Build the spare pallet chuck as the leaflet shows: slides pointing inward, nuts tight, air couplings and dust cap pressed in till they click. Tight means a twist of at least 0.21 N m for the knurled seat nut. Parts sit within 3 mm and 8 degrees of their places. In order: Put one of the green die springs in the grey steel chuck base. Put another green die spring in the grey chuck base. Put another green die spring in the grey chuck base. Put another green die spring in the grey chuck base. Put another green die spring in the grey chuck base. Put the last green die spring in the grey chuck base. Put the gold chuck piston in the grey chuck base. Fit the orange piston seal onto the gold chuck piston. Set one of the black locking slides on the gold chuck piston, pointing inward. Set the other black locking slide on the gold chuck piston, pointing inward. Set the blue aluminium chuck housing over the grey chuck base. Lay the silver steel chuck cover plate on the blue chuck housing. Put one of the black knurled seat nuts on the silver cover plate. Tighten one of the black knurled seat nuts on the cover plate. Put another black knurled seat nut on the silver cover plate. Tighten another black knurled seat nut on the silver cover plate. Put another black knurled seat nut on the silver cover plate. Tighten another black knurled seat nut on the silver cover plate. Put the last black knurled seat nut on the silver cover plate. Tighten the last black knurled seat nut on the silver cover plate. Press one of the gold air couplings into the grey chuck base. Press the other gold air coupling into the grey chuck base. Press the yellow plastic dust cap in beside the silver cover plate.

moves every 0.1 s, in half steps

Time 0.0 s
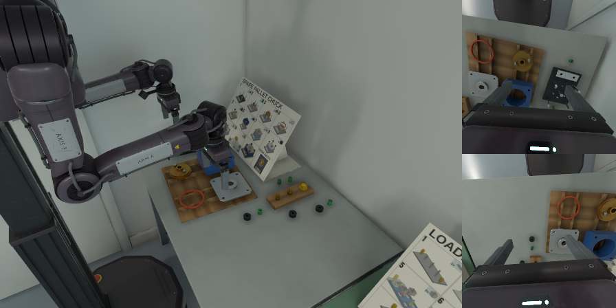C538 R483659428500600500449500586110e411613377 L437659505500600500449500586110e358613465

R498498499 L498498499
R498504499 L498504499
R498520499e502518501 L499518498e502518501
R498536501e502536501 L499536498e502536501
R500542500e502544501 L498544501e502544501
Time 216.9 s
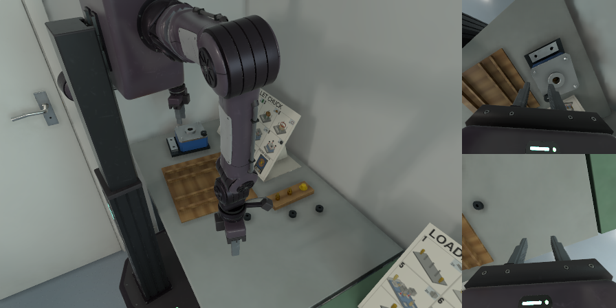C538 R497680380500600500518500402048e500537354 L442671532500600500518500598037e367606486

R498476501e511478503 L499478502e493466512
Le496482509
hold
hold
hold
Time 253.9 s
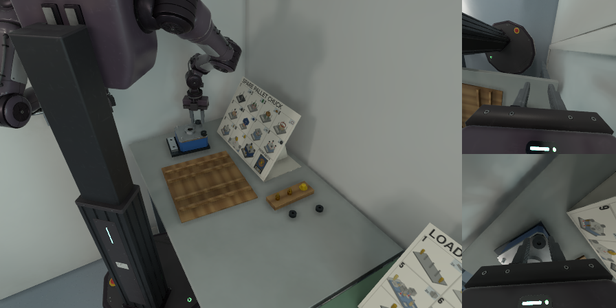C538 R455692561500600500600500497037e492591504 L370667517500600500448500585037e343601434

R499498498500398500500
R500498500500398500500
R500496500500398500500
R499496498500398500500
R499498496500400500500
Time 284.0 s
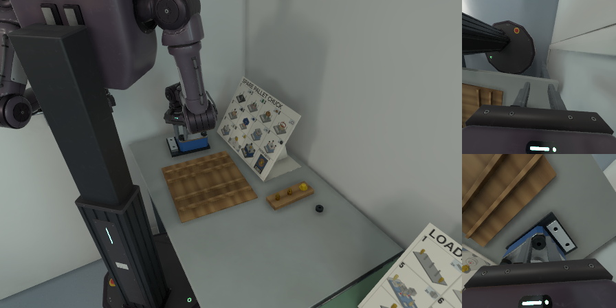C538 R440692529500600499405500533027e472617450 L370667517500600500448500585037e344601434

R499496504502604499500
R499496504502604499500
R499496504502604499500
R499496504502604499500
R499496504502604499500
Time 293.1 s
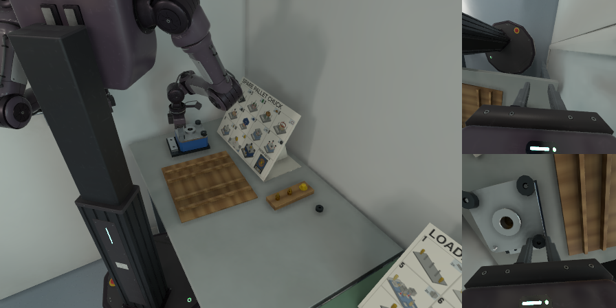C538 R439692529499600499513500401025e491610473 L370667517500600500448500585037e344601434

R504498507501608498500
R504498507501608498500
R504498505499608498500
R504498505499608498500
R503498503499606498500
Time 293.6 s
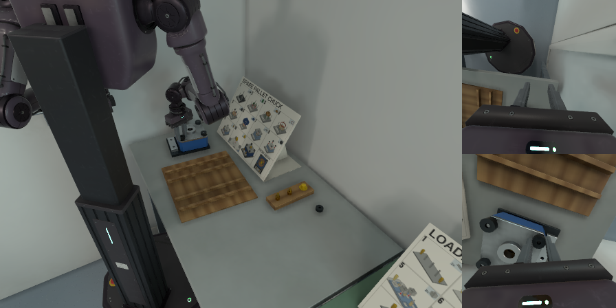C538 R440692529499600500430499429025e481616461 L370667517500600500448500585037e344601434

R503496503499608498500
R502496501499608498500
R502496501500606500500
R501496502500606500500
R501496502500606500500
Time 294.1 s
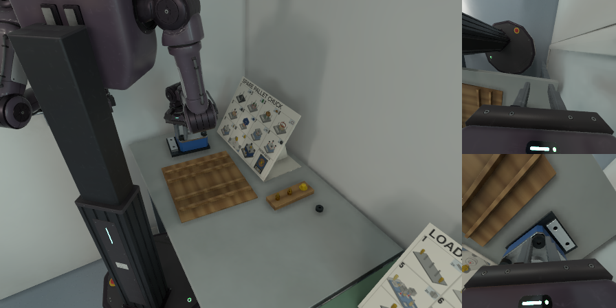C538 R440692530500600500406500533025e473618451 L370667517500600500448500585037e344601434

R499496502502604499500
R499496502500604500500
R497496503500604500500
R497496503502604499500
R497496503502604499500
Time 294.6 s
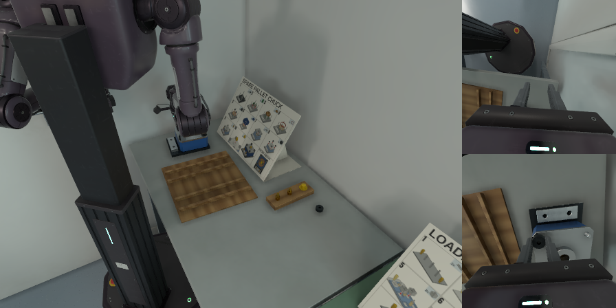C538 R441692529500600500478500598025e467618445 L370667517500600500448500585037e344601434

R495496504500604500500
R495496505500606500500
R495496505502604499500
R496496507502604499500e483500507
R496496507502604499500
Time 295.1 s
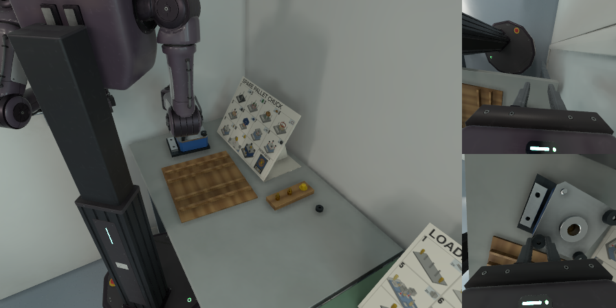C538 R440692529500600499572501570025e462618445 L370667517500600500448500585037e344601434

R496496509502604499500
R496496509502596499512
R498496509502560499500
hold
hold
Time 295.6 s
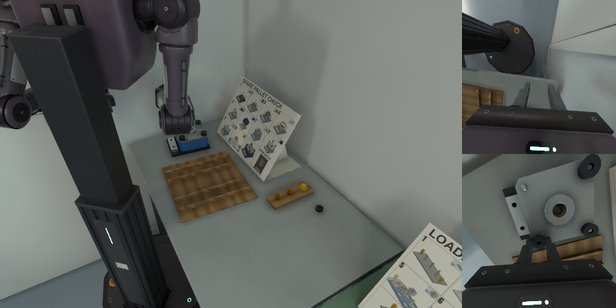C538 R440692529500600499598500519031e455617447 L370667517500600500448500585037e344601434

hold
R498500501
hold
hold
hold
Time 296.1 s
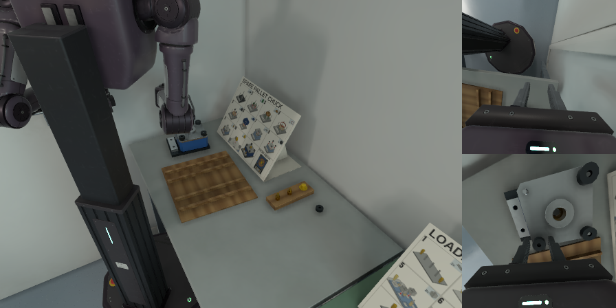C538 R440692530500600500598500520037e456617447 L370667517500600500448500585037e344601434

hold
hold
R501500498500454500500
R501498498500408500500
R501498498500394500500
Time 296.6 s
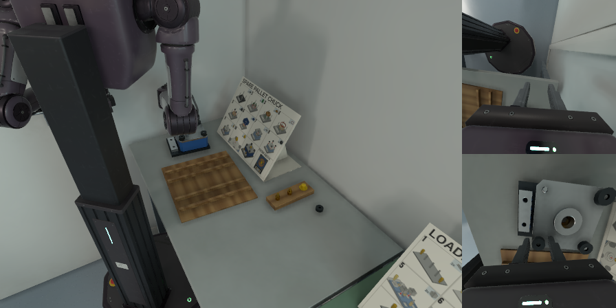C538 R440692530501600499579500561037e459618446 L370667517500600500448500585037e344601434

R500498500501394502500
R499500498501394502500
R501500498500394500500
R501498498500394500500
R500498500501394502500
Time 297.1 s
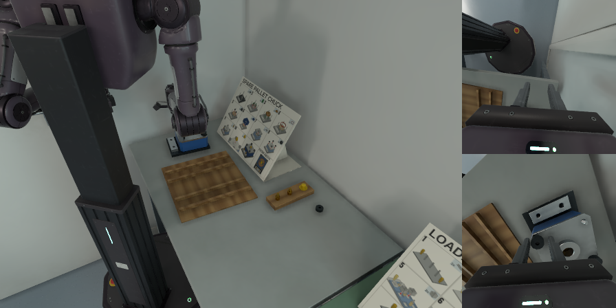C538 R440692530501600500488500599037e466618446 L370667517500600500448500585037e344601434

R500500500501394502500e521500509
R499500498500396500500
R501498498498394501500
R499498498498394501500
R500498500500394500500
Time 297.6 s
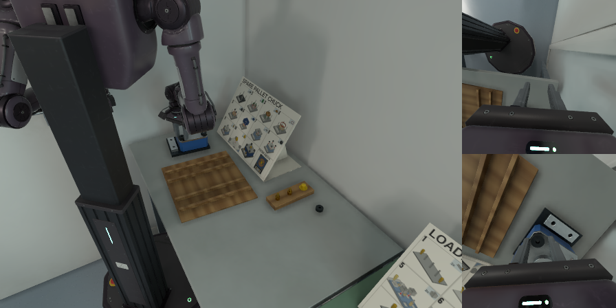C538 R440692530501600500413500550037e471618449 L370667517500600500448500585037e344601434

R499500498500394500500
R499500498499394502500
R499500498498396501500e525496537
R501498498500396500500
R502498499500394500500
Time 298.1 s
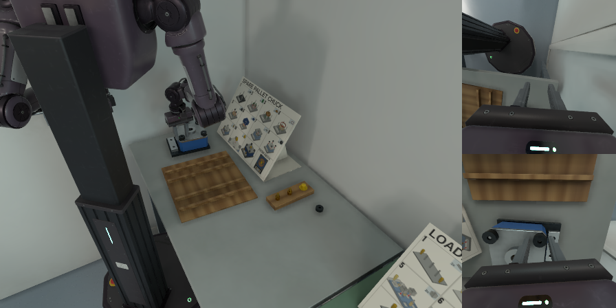C538 R440692530500600501418500442037e479616457 L370667517500600500448500585037e344601434

R499500498498394501500
R499500498498394501500
R499498498500394500500
R499498498500394500500
R499500498498394501500
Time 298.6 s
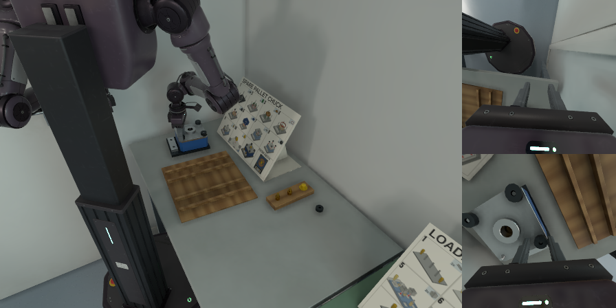C538 R440692530500600500508500400037e489612471 L370667517500600500448500585037e344601434

R499500498498394501500
R501498498500394500500
R500498500500394500500
R500498500500394500500
R499498498501394502500
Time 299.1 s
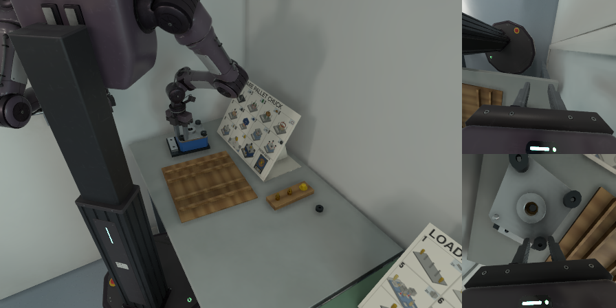C538 R440692530500600500590500456037e496604482 L370667517500600500448500585037e343601434

R499498498498394501500
R499498498500394500500
R498498499500394500500
R499500498500394500500
R499498498500394500500
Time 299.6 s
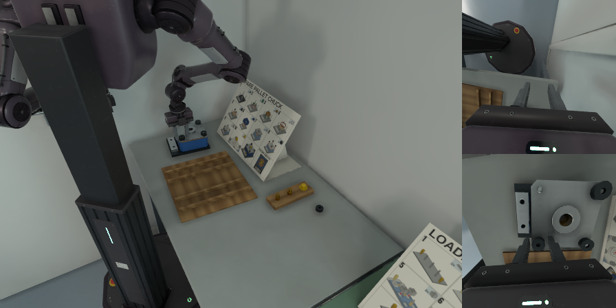C538 R440692530500600500584500554037e500596492 L370667517500600500448500585037e343601434

R499498498500394500500e506476527
R499498498498392501500
R500498500498392501500
R500498500500394500500
R499500498500402500500
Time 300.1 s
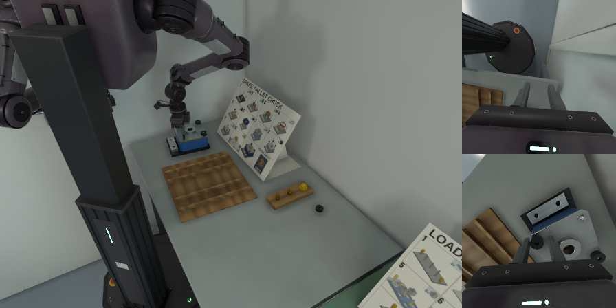C538 R440692530500600500498500600037e500588501 L370667517500600500448500585037e344601434

R499500498500440500500
R499498498500480500500
hold
R501498498501500502463
hold
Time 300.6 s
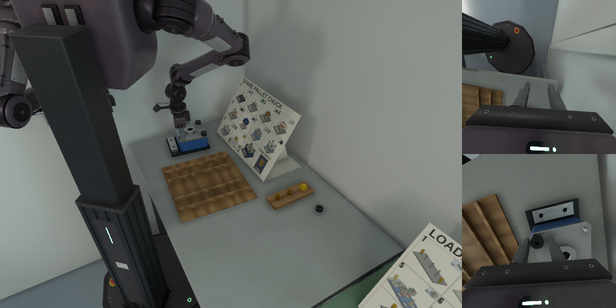C538 R440692530500600500480500598037e500586503 L370667517500600500448500585037e344601433

hold
hold
hold
hold
hold
hold
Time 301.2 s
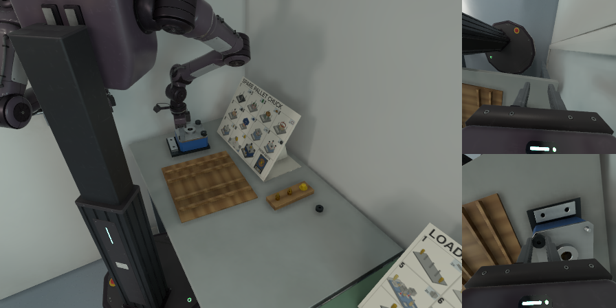C538 R440692529500600500479500598025e500586503 L370667517500600500448500585037e344601434

R497498505502546499500
R497498505502592499500
R497498505502608499500
R498498507502610499500
R498498507502610499500
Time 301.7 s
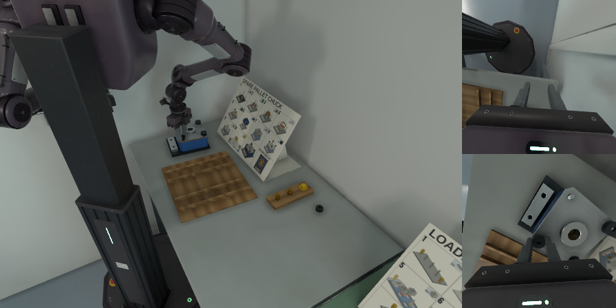C538 R440692529500600499560500580025e501592497 L370667517500600500448500585037e344601434

R498498507502610499500
R498498509502610499500e490532465
R498498509502610499500
R498498509502610499500
R499498511502610499500
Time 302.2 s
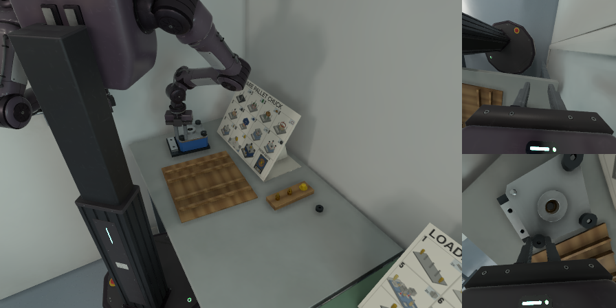C538 R440692529500600499599500489025e499600487 L370667517500600500448500585037e344601434

R501498510502610499500
R501498510501610498500
R503498510501610498500
R503498510501610498500
R502498508501610498500e472528458
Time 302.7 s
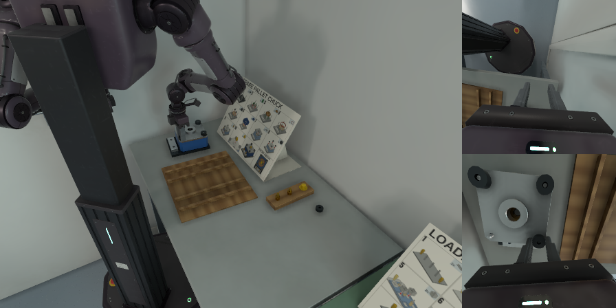C538 R440692529499600499551499414025e494607478 L370667517500600500448500585037e344601434

R504498507501610498500
R504498507501610498500
R504498507501610498500
R504498505501610498500
R504498505501610498500
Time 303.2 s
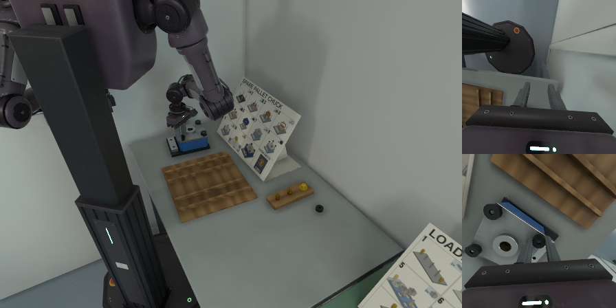C538 R440692529499600500452499412025e485614465 L370667517500600500448500585037e344601434

R503496503501610498500
R503496503499610498500
R503496503499610498500
R501496502502608499500
R501496502502608499500
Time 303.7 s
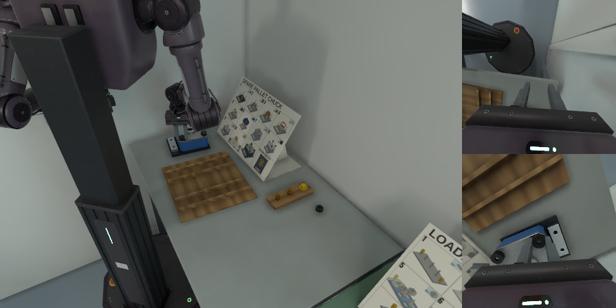C538 R440692530500600500400500497025e475617453 L370667517500600500448500585037e344601434

R501496502500608500500
R499496502500608500500
R499496502500606500500
R499496502500606500500
R497496503500606500500
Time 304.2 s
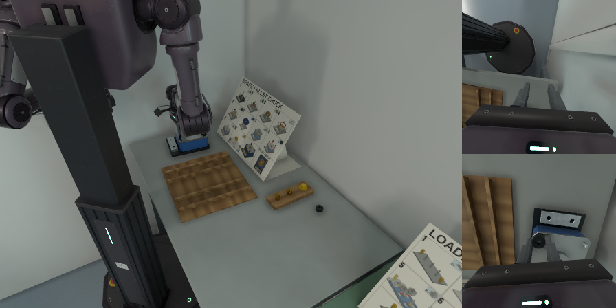C538 R440692529500600500456500590025e469618446 L370667517500600500448500585037e344601434

R497496503500608500500
R497496505500608500500
R497496505500608500500
R495496505502606499500
R496496507502606499500e483500507
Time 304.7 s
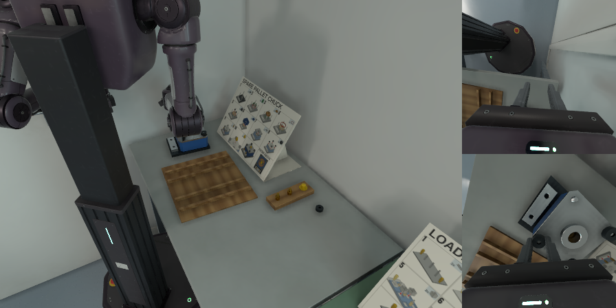C538 R440692529500600499545500589025e463618445 L370667517500600500448500585037e344601434

R496496507502600499500
R498496507502566499500
R500496506
hold
hold
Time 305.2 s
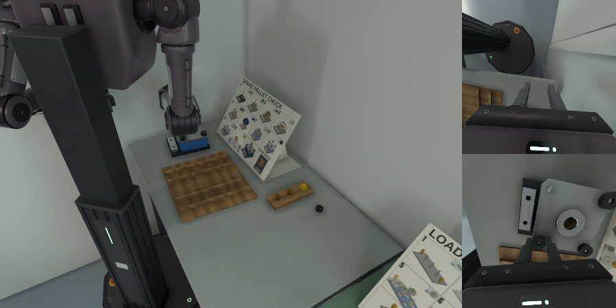C538 R440692529500600499581500559027e460618446 L370667517500600500448500585037e344601434

R501496504502502501510
hold
hold
hold
hold
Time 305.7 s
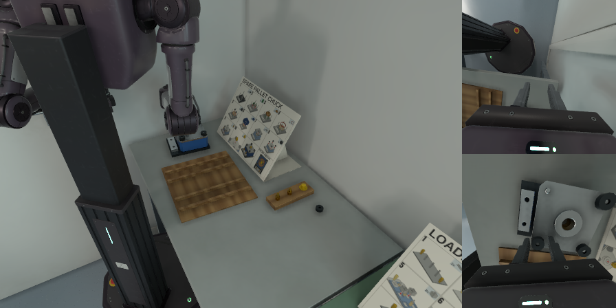C538 R440692530500600500582500558037e460618446 L370667517500600500448500585037e344601434

hold
hold
hold
R499484498
R499470498500492500511
R500476500500454500500
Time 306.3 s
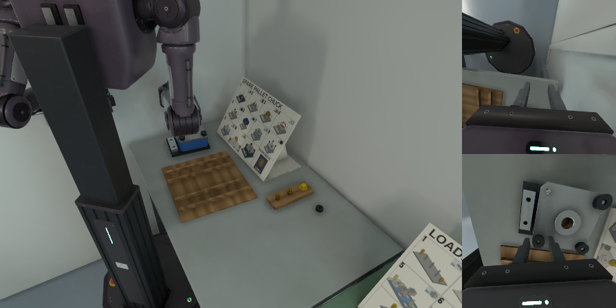C538 R440688530500600500580500560037e461618445 L370667517500600500448500585037e344601434

R501492498500412500500
R501498498500396500500
R501500498500394500500
R500498500500392500500
R499500498500394500500
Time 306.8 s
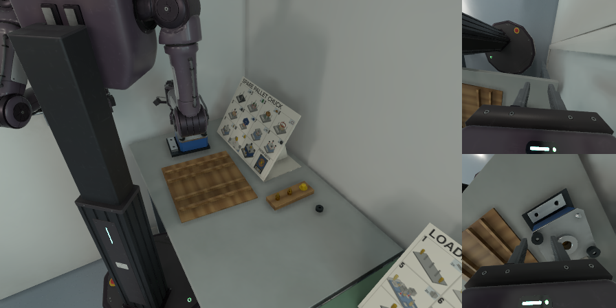C538 R440687530501600500498500600048e466618445 L370667517500600500448500585037e344601434

R499500498501394502500
R501498498501394502500
R501498498500394500500
R500500500500394500500
R500500500498394501500e513502523
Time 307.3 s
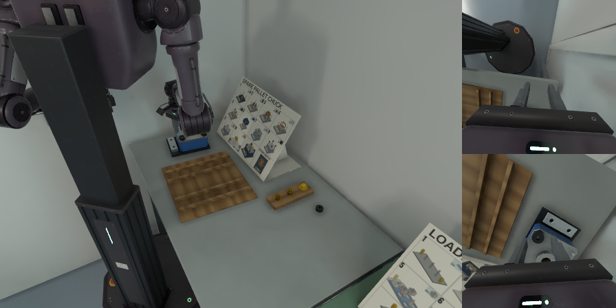C538 R440687530500600500413500549048e470618447 L370667517500600500448500585037e344601434

R499498498498394501500
R499498498500394500500
R499500498500394500500
R501500498498394501500
R499498498498394501500e524496541
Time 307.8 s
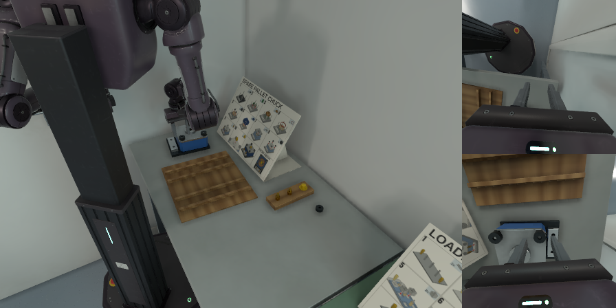C538 R440687530500600500413500450048e474617454 L370667517500600500448500585037e344601434

R499498498500394500500
R502500499500394500500
R499500498498394501500
R499498498498394501500
R499498498500394500500
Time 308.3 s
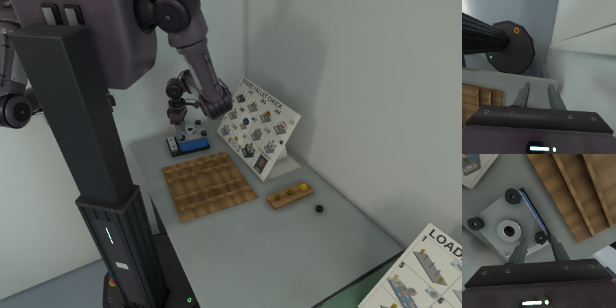C538 R440687530500600500489500401048e485614467 L370667517500600500448500585037e344601434

R499500498500394500500
R501500498500394500500
R501498498498394501500
R499498498498394501500e522478533
R498498499501392502500
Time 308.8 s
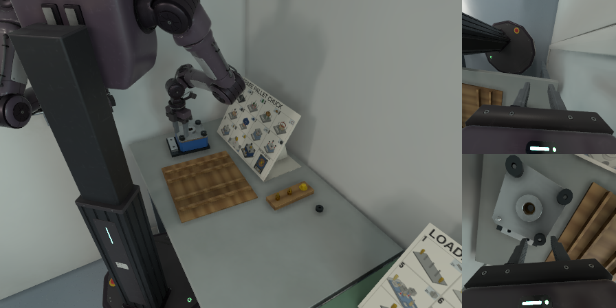C538 R440687530501600500585499448048e494607479 L370667517500600500448500585037e343601434

R499498498501392502500
R500498500500394500500
R500500500500394500500
R499500498500392500500
R499498498500392500500e510478526
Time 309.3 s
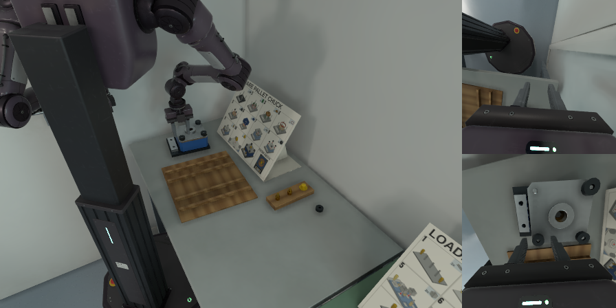C538 R440688530500600500588500547048e499599488 L370667517500600500448500585037e343601434

R499498498500394500500
R499498498500394500500
R501498498500400500500
R501498498498438501500
hold
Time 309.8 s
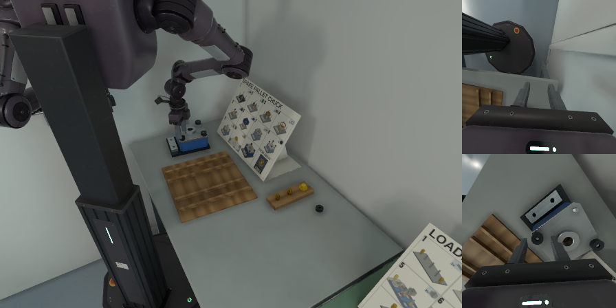C538 R440687530500600500519500598048e501593494 L370667517500600500448500585037e343601434

R499500498500498500500
hold
R499496498
R505488495500502500500
R517480487500506500500
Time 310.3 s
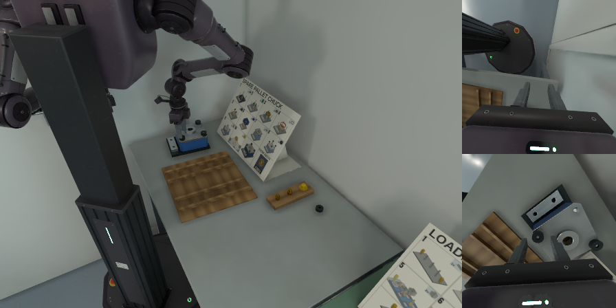C538 R441687529500600500519500598048e502593494 L370667517500600500448500585037e343601434

R536478473500510500500
R555482460500516500500
R575488448500522500500
R585494439500524500500
R587498438500526500500
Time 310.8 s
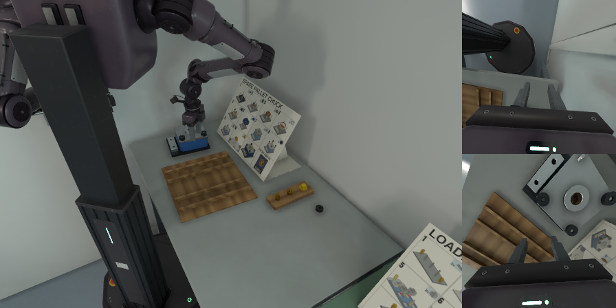C538 R457682518500600500535500594048e517588481 L370667517500600500448500585037e344601434

R587498438500528500500
R587498438500528500500
R587500438500528500500
R585500439500528500500
R585500439500528500500
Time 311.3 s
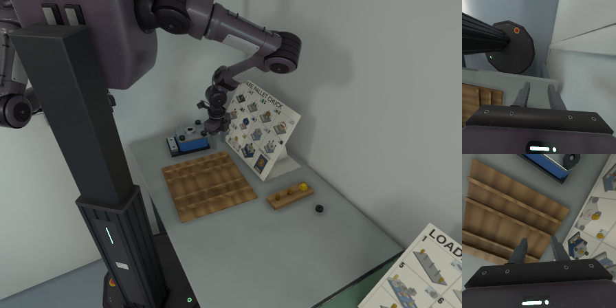C538 R484682500500600500561500579048e532574460 L370667517500600500448500585037e344601434

R587500438500528500500
R587498438500528500500
R585498439502528499500
R585498439502528499500
R584498437500528500500
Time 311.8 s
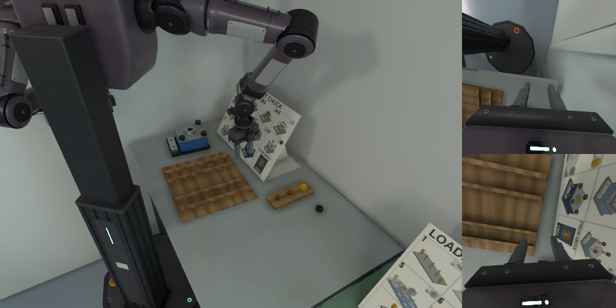C538 R509682484500600500580500560048e537557443 L370667517500600500448500585037e344601434

R584498437500530500500
R587498438500528500500
R587498440500528500500
R585500439500528500500
R585498439500528500500
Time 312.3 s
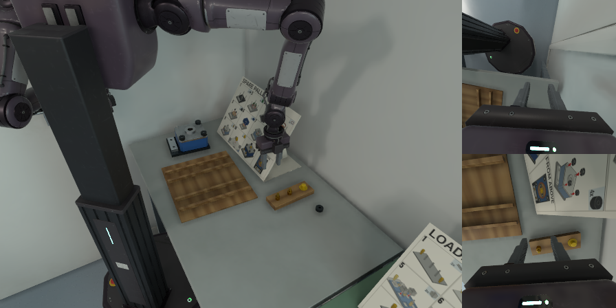C538 R534683467500600500594501535048e537545436 L370667517500600500448500585037e344601434

R585498439500528500500
R587498438499528498500
R585498439499528498500
R587498438502528499500
R585502439502528499500
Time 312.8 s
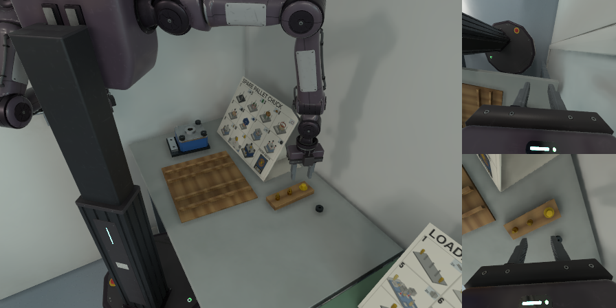C538 R559683450500600500600500508048e537542434 L370667517500600500448500585037e344601434

R579510440500528500500
R567530450500526500500
R552550463499524498500
R531562477499522498500
R513562488499518498500
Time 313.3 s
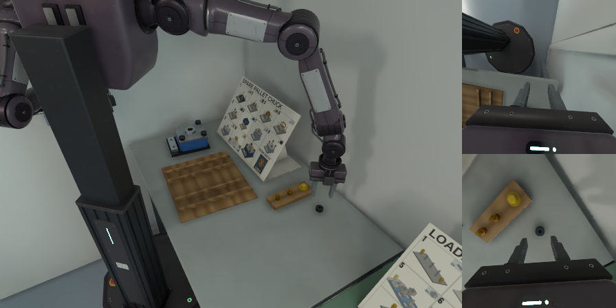C538 R574695440499600500599501485048e537556438 L370667517500600500448500585037e344601434

R503546495499510498500
R499526498499504498500
R498512499
hold
hold
hold
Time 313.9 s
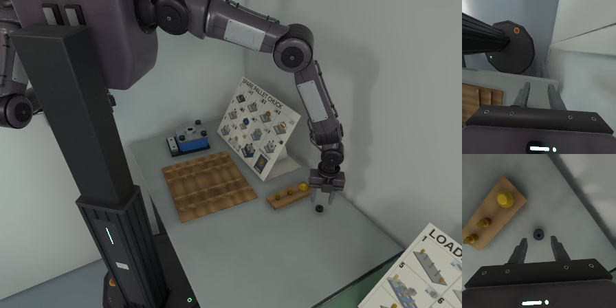C538 R574701440500600500598500482048e535564440 L370667517500600500448500585037e344601434

hold
hold
R496496501
hold
R498498501
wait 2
R498508499
